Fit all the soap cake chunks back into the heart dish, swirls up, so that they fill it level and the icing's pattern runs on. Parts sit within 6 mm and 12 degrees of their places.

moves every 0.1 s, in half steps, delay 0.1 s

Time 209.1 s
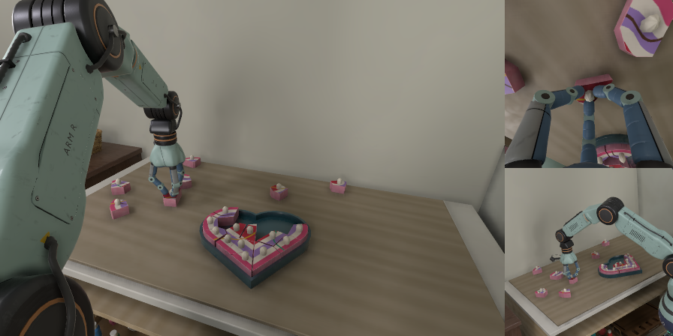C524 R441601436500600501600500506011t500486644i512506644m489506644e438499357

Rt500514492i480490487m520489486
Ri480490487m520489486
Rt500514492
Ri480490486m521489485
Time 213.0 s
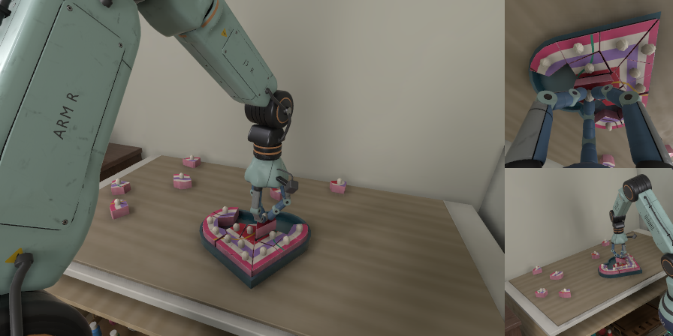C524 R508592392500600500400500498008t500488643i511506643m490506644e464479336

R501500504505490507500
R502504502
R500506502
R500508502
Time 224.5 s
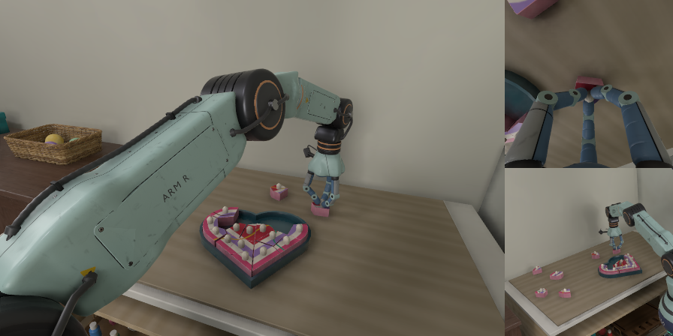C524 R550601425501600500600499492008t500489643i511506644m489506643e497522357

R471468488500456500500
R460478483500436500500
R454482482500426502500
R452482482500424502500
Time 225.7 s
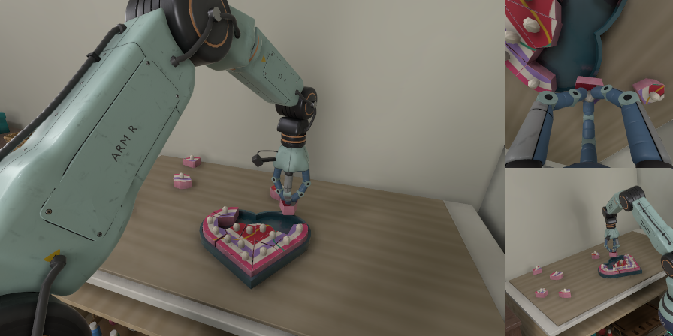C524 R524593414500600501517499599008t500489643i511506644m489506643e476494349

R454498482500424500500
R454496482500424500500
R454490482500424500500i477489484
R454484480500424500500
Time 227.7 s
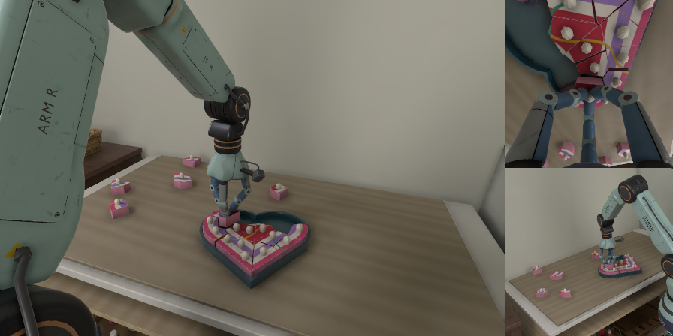C524 R486592399499600501406499466008t500489643i511506644m489506643e454478336

R502502500500502502500
R504504500500504504500
R504506502500504504500
R502506502
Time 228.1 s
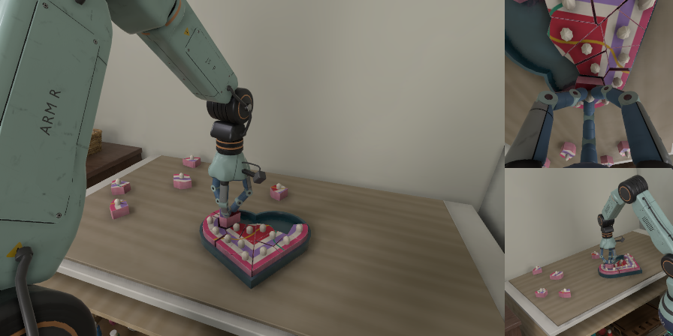C524 R487592399497600501405497468008t500489643i511506644m489506643e455478337

R500508500i477490484
R500508498
R500506500
hold
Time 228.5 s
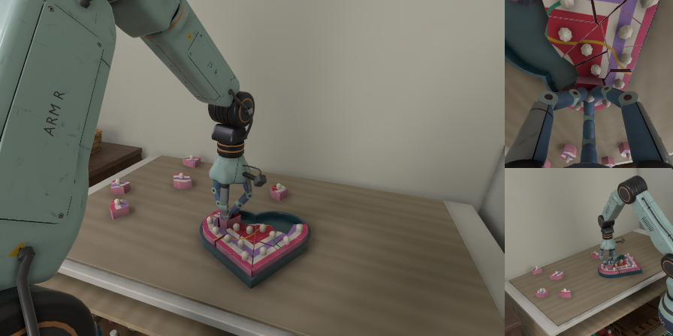C524 R487594399496600501405497468008t500489643i511506644m489506643e455479337

hold
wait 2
R498510500498498502500
R496520500
R496522500
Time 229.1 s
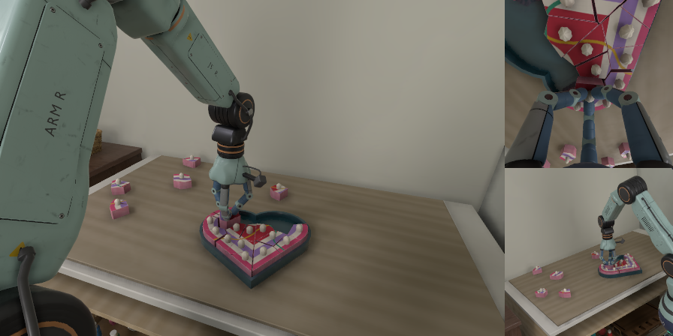C524 R487596399496600500406496467008t500489643i511506644m489506643e456480339

R494518499
R496512500
R496506500
R498504500
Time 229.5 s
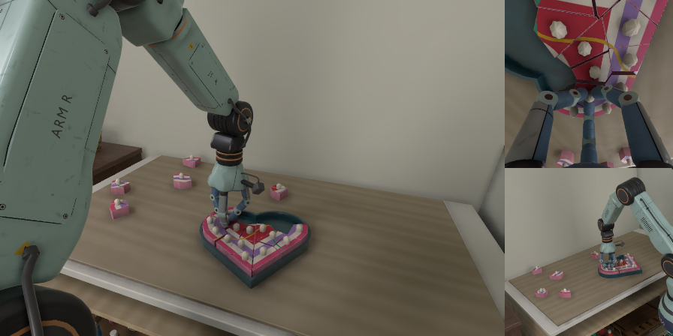C524 R486599399496600500406496467008t500489643i511506644m489507643e456481340

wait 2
R500502500t500510495i482492489m518491489
R500500500t500504498i493497497m506497497
Rt500499500i501500500m499500500
R500498500t500497500i502502500m498502500
R500496500t500495500i504502500m496502500
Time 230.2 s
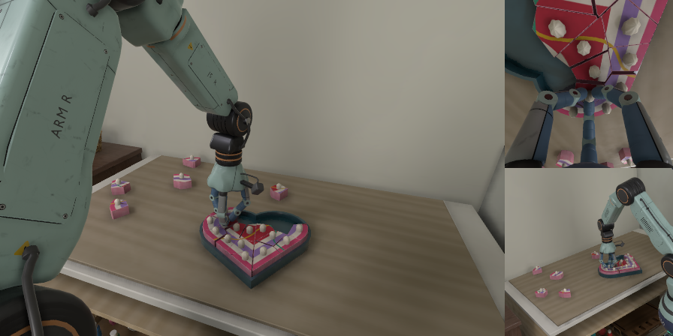C524 R486599399496600500406496467011t500488644i512507644m487507644e456481340

R500494500t500483502i514508501m486508501
R500480500i514508502m487507502
R498468504500502500500t500500502i498498502m502499502
R482470530502510500500t500509501i492495501
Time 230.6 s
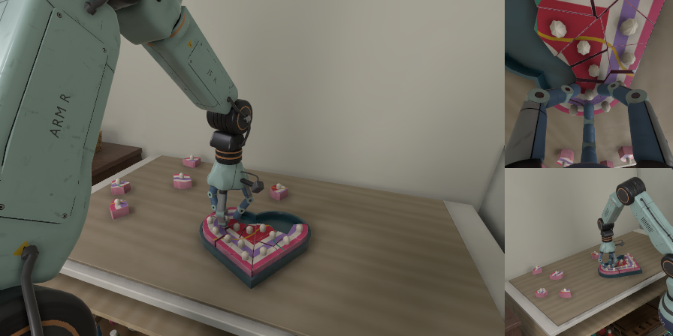C524 R486597399496600500406496467036t500474645i522513645m477513645e455480339

R464480560504520500500t500510501m509495501
R449490584504528499500t500508501i493496500m508496500
R439498597504532499500t500505497i492495496m508495496
R434500607508534499500t500504500i496498500m504497500
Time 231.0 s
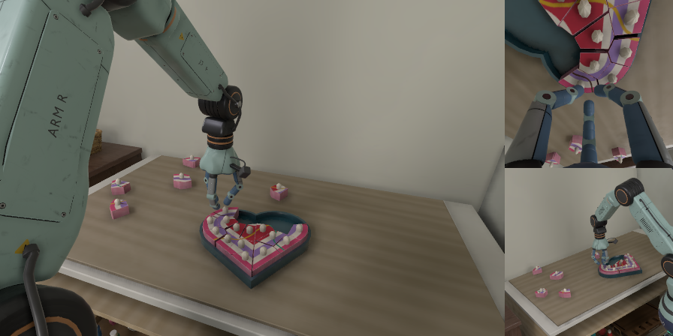C524 R478592410496600502402497480018t500484647i515508647m485509647e452482341

R434500605508534501500t500505498i494497497m506496497
R434500605508534501500t500512495i486492492m514492492
R434502607510534501500t500502499i498499499m503499499
R434502607510534501500t500507497i491495495m510495495
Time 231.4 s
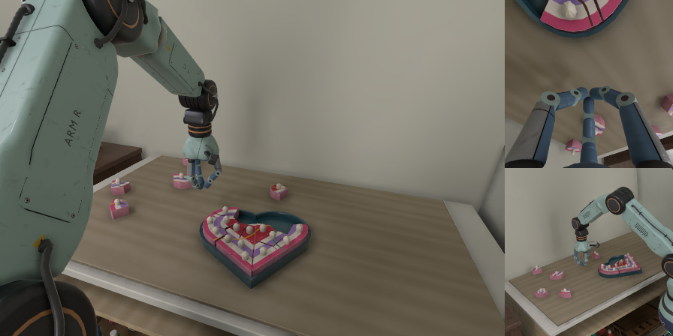C524 R462592436498600508400497509000t500492644i506503643m494503643e447495354

R436500605510534503500t500496502i504502502m497502502
R436502605510534503500t500499501i501501501m499501501
R441504597510532503500t500498501i502502502m498501501
R454510577508524503500t500503499i496498499m505498498
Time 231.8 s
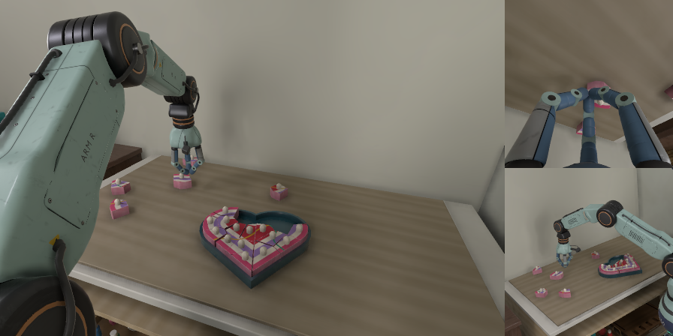C524 R447592459500599514406495534003t500490645i508504645m492504645e443513366

R469512555506516503500t500509495i488493493m512493493
R484510530504510502500t500498501i502501501m497502501
R492506513t500500501i499500500m500500501
R497502506
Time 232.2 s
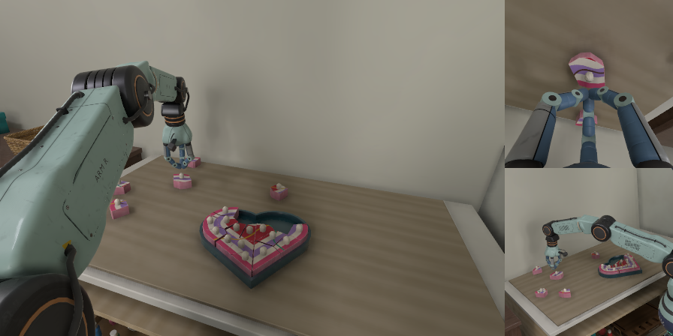C524 R441594468500599517411492544001t500490645i507504645m493504645e443524371

R500500502502500500500t500503498i496498498m504498498
R500500500t500498501i502501502m498502502
Rt500498501m497502501
hold
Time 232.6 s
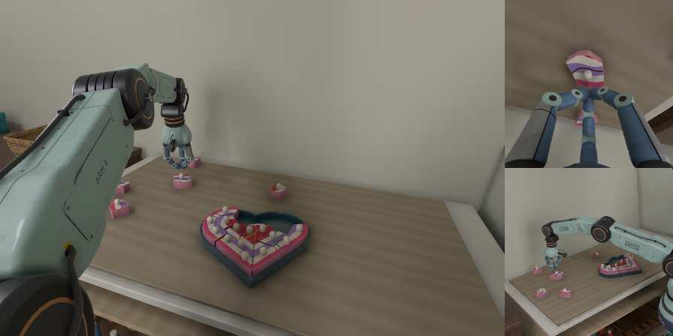C524 R441594469500598517411492544001t500491645i507504645m493504645e442524371

Ri501501500
hold
R504502500502500502500
R504506502
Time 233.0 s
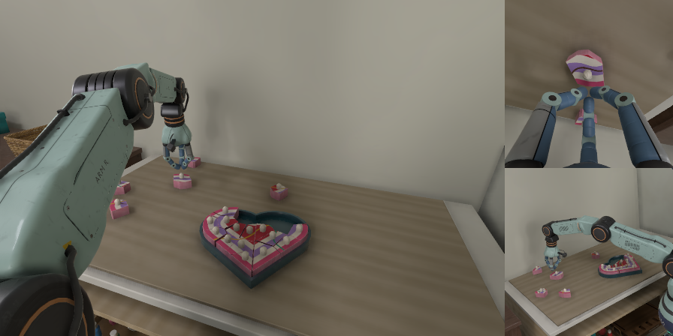C524 R441594469500598518411492544006t500489646i509505646m490506646e442524371

R503518504502500502500
R501528506
R500526504
R498520500
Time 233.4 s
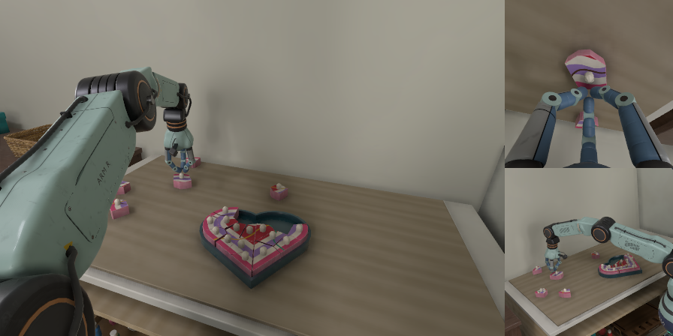C524 R442598470498598519411490544006t500489646i509506646m490506646e443525372

R499510490494500499500
R502502480490500499500
R502502468486500500500
R501500460482500500500
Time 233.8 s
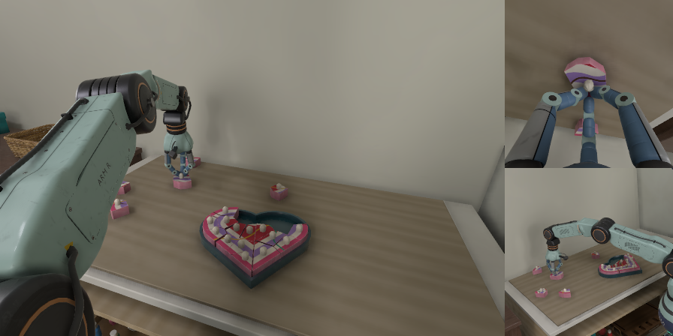C524 R442600467499599514411493545006t500490646i509506646m490506646e443526372

R502500464482500500500
R501498474486500498500t500493500i506503500m495503500
R501486490t500490500i508505500m492505500
R498472498
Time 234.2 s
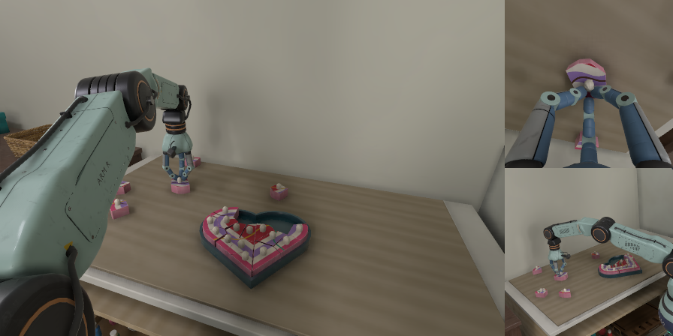C524 R442600460499600503411498545012t500486646i512507646m488507646e443525372

R500474488498502502500
R501484480496502501500
R502490484i501500500
R501496492
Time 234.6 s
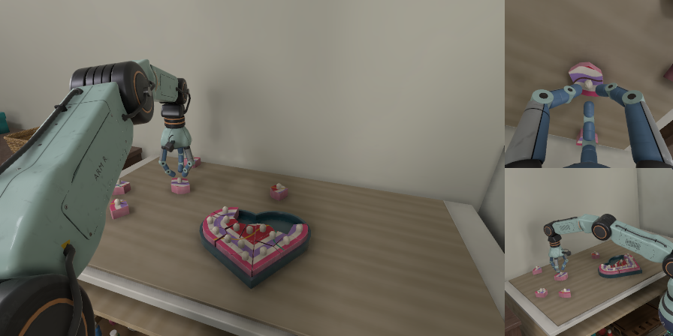C524 R442595457499600501411498546025t500479646i517510646m482510646e443521370

hold
hold
hold
R500516496498500500500
R501532492
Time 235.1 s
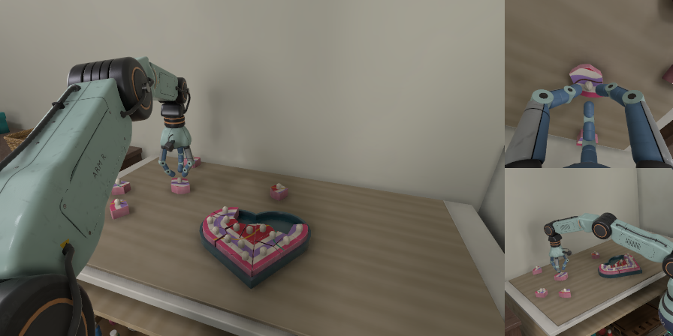C524 R442595456499600501411499546025t500479646i517510646m482510646e443520370

R499532494t500505498i494497497m506496497
R498522498t500502500i498499500m502499500
Rt500506498i493496497m507496497
R502504500t500511495i486492493m513492493
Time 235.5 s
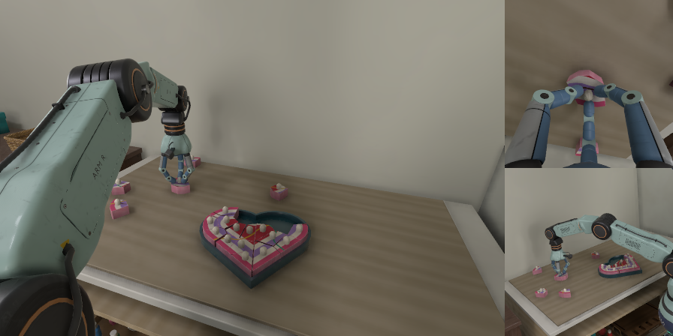C524 R442601455499600500411499546018t500482645i514509645m485509645e442521370

Rt500518491i477487485m523487485
Rt500514493i482489488m519489488
Rt500514493i481489487m520489487
Rt500514492i481489486m520488486
Ri480489486
Ri480489485m521488485
Rt500515491i479488485
R502492496m521487484
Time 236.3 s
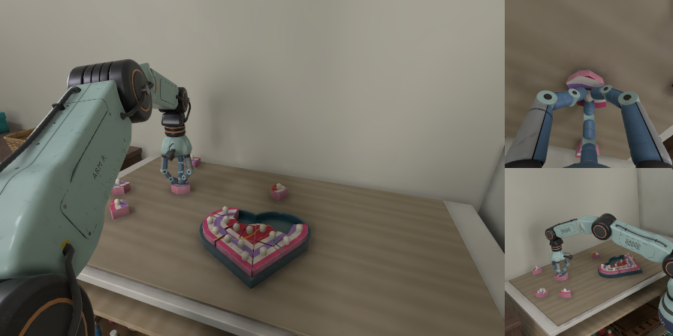C524 R442601455499600500411499546008t500488643i510506643m489507644e442521370

R509476491500502500500
R530468473500506500500
R557472447500514500500
R577474429500518500500
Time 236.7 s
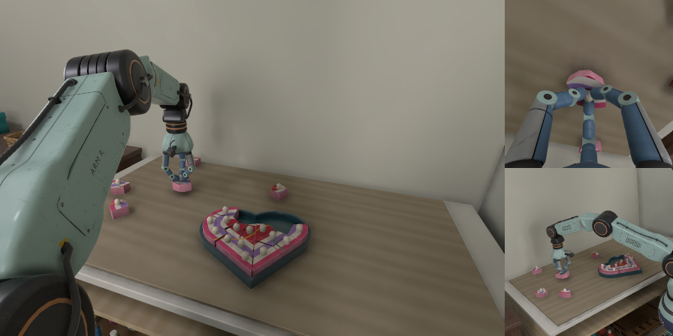C524 R445597453499600500412499548008t500488644i510506643m489506644e443515368

R582470424498518500500
R580468423498518500500
R580466425498520500500
R582468424498520498500
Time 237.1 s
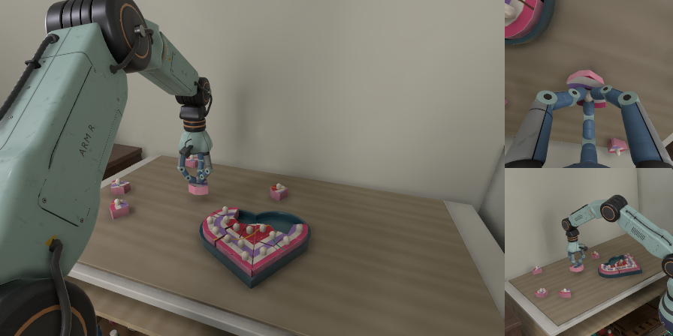C524 R463591437499600501420499559008t500488644i510506643m489506644e449497357

R582474424498518498500
R580484423498518500500
R582492426498520500500
R577500429498518500500
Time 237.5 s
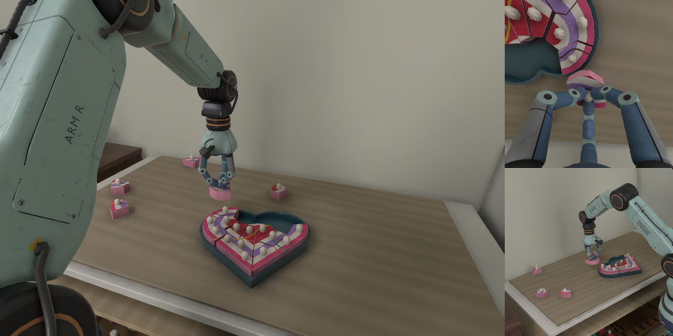C524 R481586420499600501429499570008t500488644i510506643m489506644e454486346

R568508436498516500500
R550518454498512498500i479489485m522489484
R525526479500506498500
R507526495
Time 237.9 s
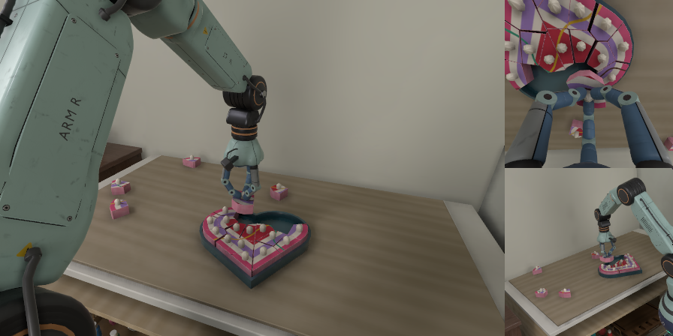C524 R497588406499600500439499579008t500488644i510506643m489506644e460482341

R500516498
R500506500
hold
hold
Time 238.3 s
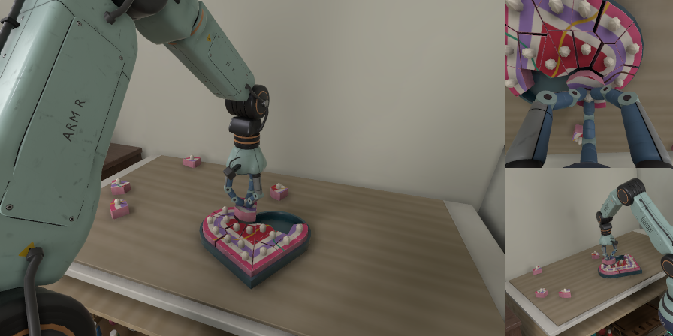C524 R497592406500600501439499579008t500488644i510506643m489506644e460483342

hold
R500502498500498498500
R500504496502494498500
R500504498
R500506500
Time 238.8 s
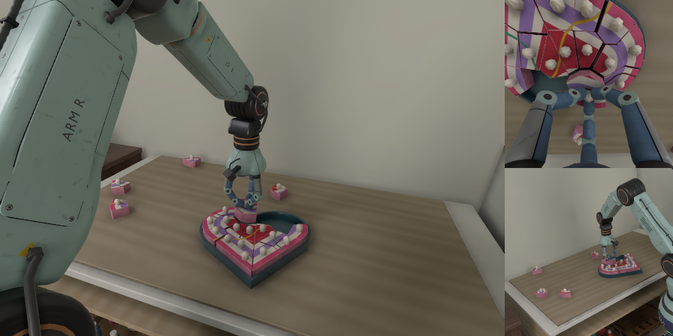C524 R497592406500600501437499577008t500488644i510506643m489506644e460483341

R500508500
R498508500
R498506500
hold
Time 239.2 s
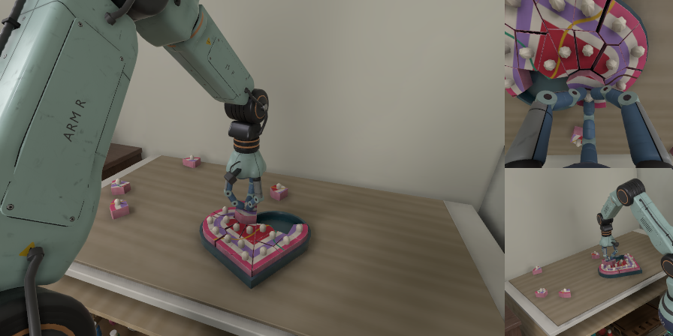C524 R497594406500600501437499577008t500488644i510506643m489506644e460483342

hold
hold
hold
R500510500
R500520500
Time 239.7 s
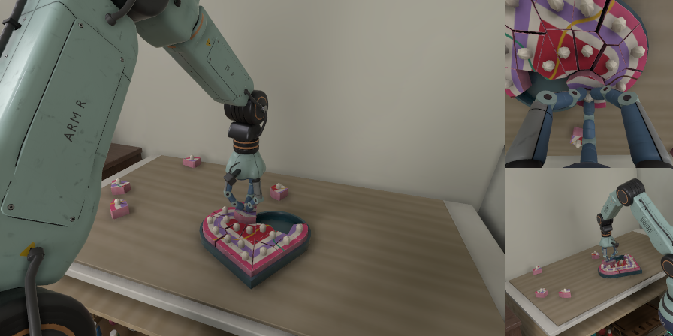C524 R497595406500600501437499577008t500488644i510506643m489506644e460483342

R500520502
R498516502
R498512502
R498506502
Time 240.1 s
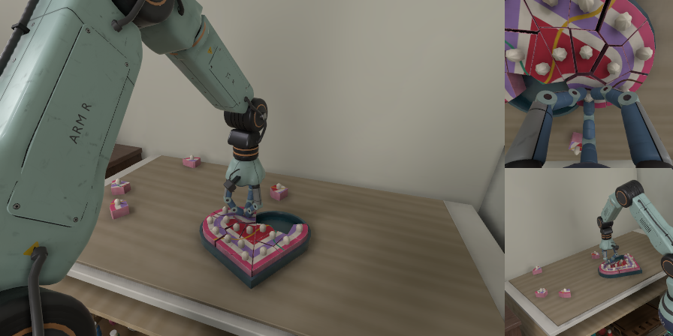C524 R497599406500600501437499577008t500488644i510506643m489506644e461485344

R500502500
R500502500
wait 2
Rt500508496i489494493m512494493
R500500500t500499500i499500500m501500500
R500498500t500498500i502501500m498501500
R500498500t500496500i503502500m497502500
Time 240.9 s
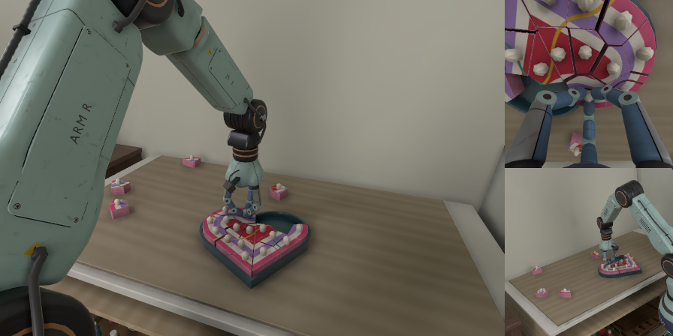C524 R496599406500600501437499577012t500486644i511507644m488507644e461485344

R500498500t500489501i511506501m490506501
R500492500t500484502i515509502m486508502
R500480500i513507502
R496470501t500501502i500499502m501499502
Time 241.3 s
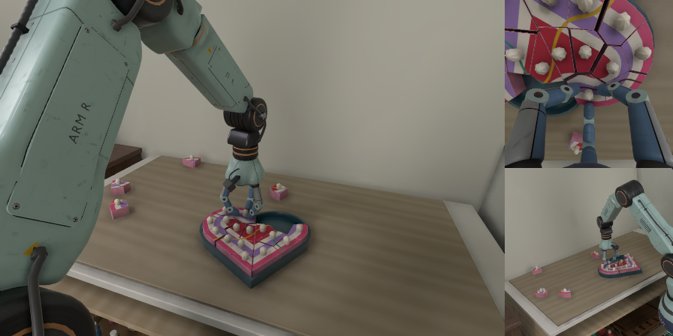C524 R497597406500600502437499577040t500471645i524514645m476514646e460484343

R472472513i498499501m503498501
R444480527t500501500i499500500m501499500
R419490536t500507497i490495496m510494496
R406496543t500504500i496498500m504498500
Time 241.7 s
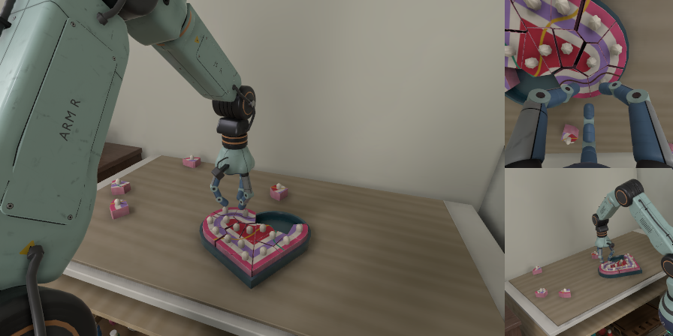C524 R485592411500600501437499577033t500476646i521513646m479512646e455483343

R399498548t500503501i498498501
R397500548t500500501i499499500m502499500
R397500548t500510496i486492494m514491493
R399500548t500501500i500500501m499500500
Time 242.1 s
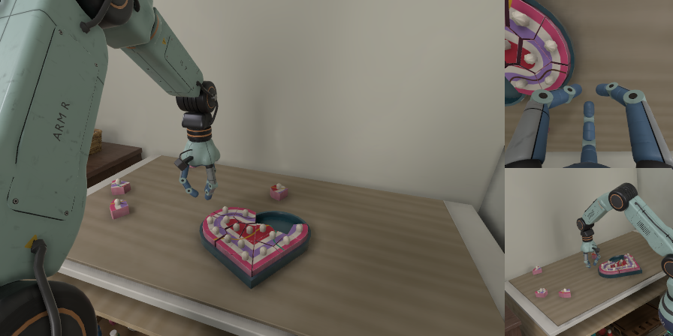C524 R465592420501600501437500577024t500479646i517510645m484510646e448485345

R397500548t500498501i503502502m496502502
R397500548
R399502548502502502500
R397500550
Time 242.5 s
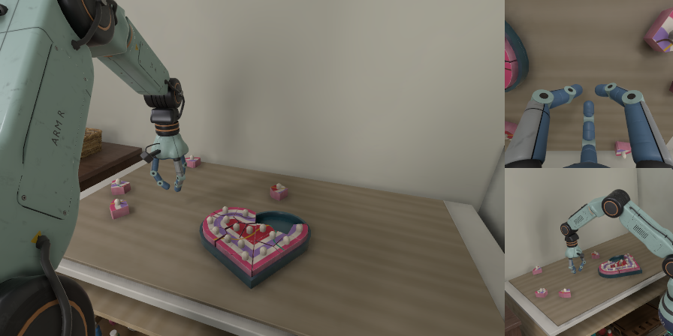C524 R443592430501600501437499578024t500480646i517510646m483510646e439490350

R397500548
R399500548
R397502550
R399502548
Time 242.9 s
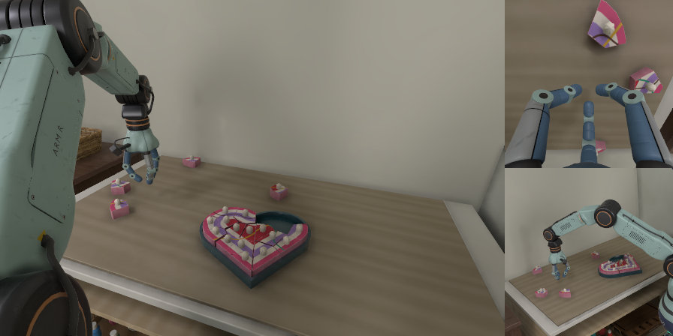C524 R417592441500600501438499578025t500479646i518510646m482510647e429503358

R401502546
R410506543
R429512533
R453516522502500502500
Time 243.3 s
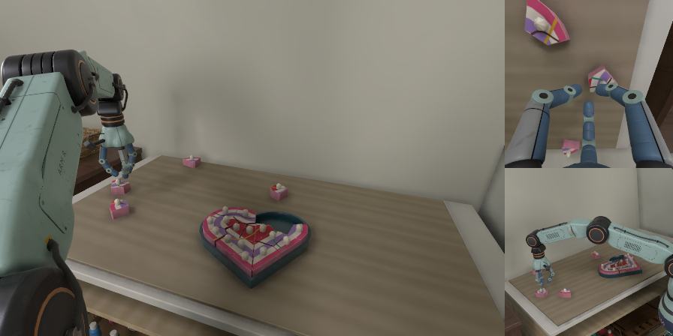C524 R399593449500600501437499578025t500479646i518510646m482510647e423517364

R474512513
R489506507
hold
hold
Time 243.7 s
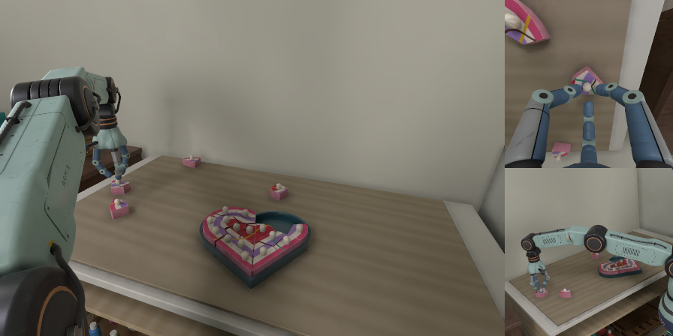C524 R394595452499600502437498578025t500479646i518510646m482510647e420527367

hold
R502516498500502502500
R502532498
R500530498t500505498i494497497m506497497
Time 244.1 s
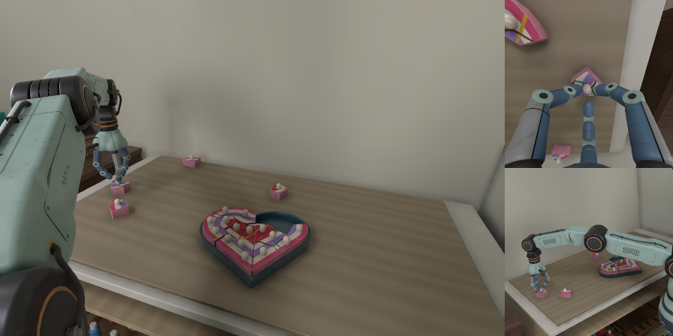C524 R394598451499600502438498579025t500479646i518510646m482510647e420527367

R498522498t500502500i498499500m502499500
R500512500t500505498i493496497m507496497
Rt500510496i488492493m513493493
Rt500513494i484490490m517490490
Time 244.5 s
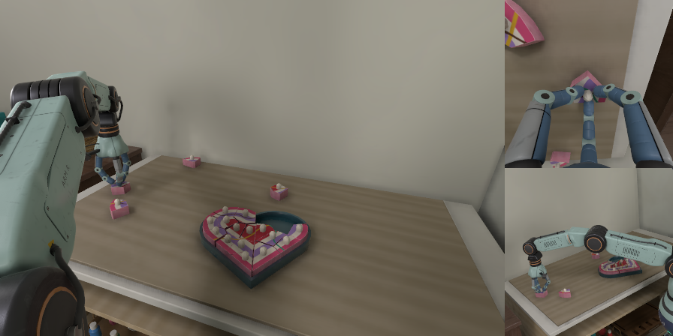C524 R394601451499600502438498579011t500486644i511506643m488507644e420527368

Rt500509496i489493494m513492493
Rt500515492i481490487m520488486
Rt500516491i480489486m521487484
Ri479489485m522487484
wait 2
R509486495
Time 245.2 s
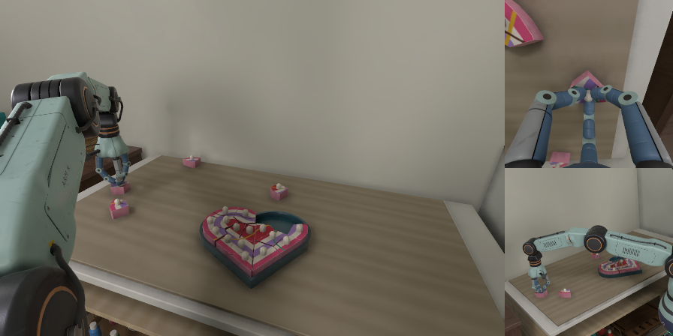C524 R394601451499600502438498579008t500487643i510506643m490506644e420528368

R524472489500502500500
R555474477500506500500
R587488463500510500500
R604496457500512500500
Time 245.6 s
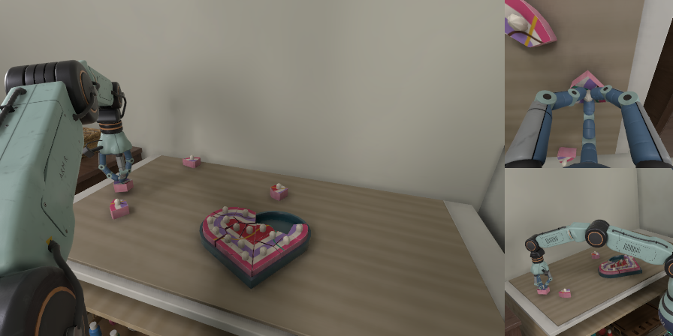C524 R400597449499600502440498580008t500487644i510506643m490506644e422518365

R609498453498512500500
R604498455498512500500
R604498455500512500500
R606494455498514498500
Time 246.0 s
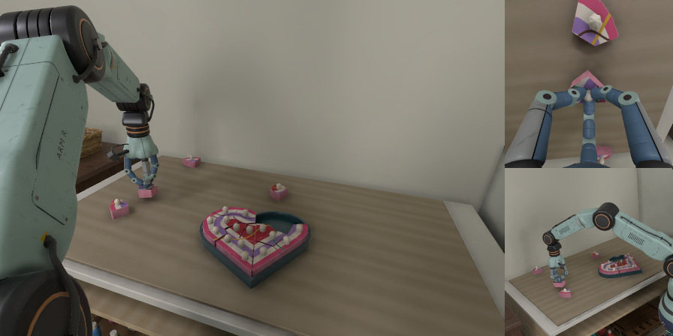C524 R423597440498600502447497585008t500487644i510506643m490506644e432502358

R602486456498512498500
R602478456498512500500
R602470456498512500500
R602466456498512498500
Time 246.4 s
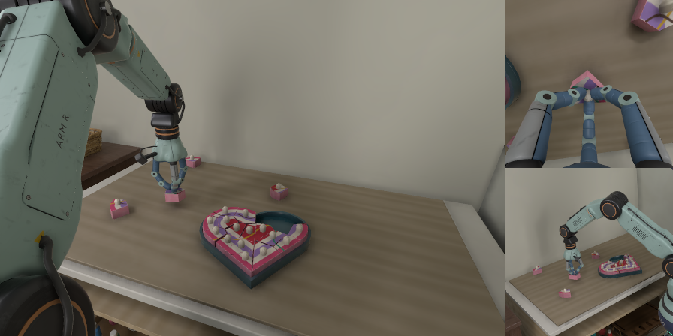C524 R447594430498600502456497590008t500487644i510506643m490506644e441492351

R602466456500512498500
R602472456500512498500
R604478457498512500500
R604488457498512500500
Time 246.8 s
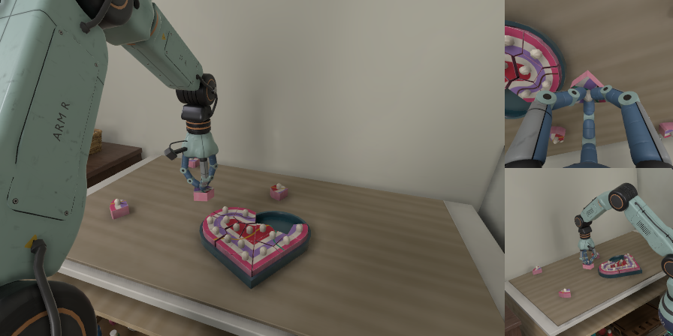C524 R472587420499600502465497594008t500487644i510506643m490506644e451484344

R604496457498512498500
R604500457498512498500
R602502456498512498500
R594506461500512498500
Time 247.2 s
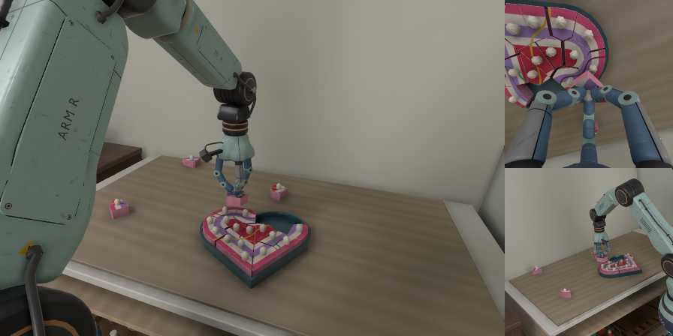C524 R495586410499600502474498596008t500487644i510506643m490506644e460482341

R579512466500510500500
R549522478500506500500
R521528493
R506520499
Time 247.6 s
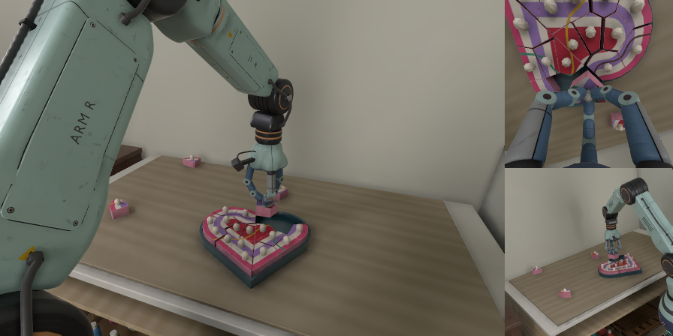C524 R509589404499600502480498598008t500487644i510506643m490506644e466483341

R502510498
hold
hold
hold
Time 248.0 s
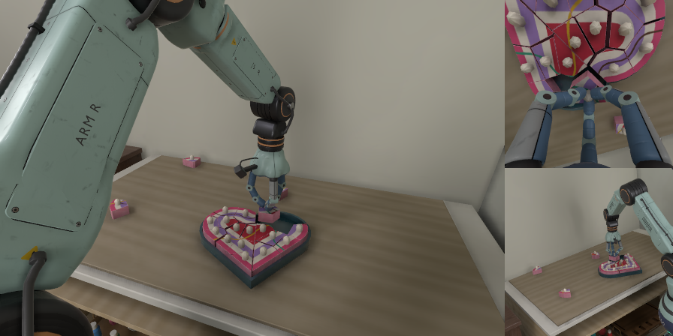C524 R510592404499600502480498598008t500487644i510506643m490506644e467484342

R500502500500500496500
R500506498503498494500
R499510496
R498514498
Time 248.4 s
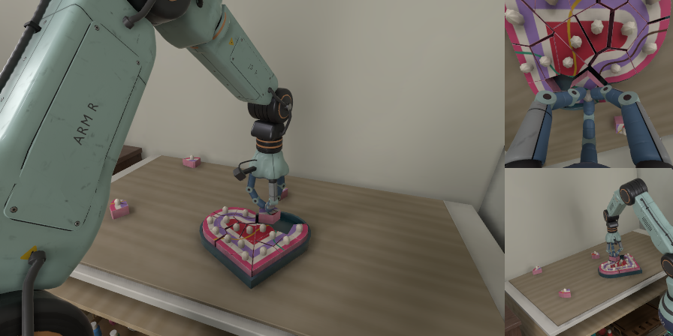C524 R510593404502600503479497598008t500487644i510506643m490506644e466484342

R500520500
R500524500
R494522499
R490516497
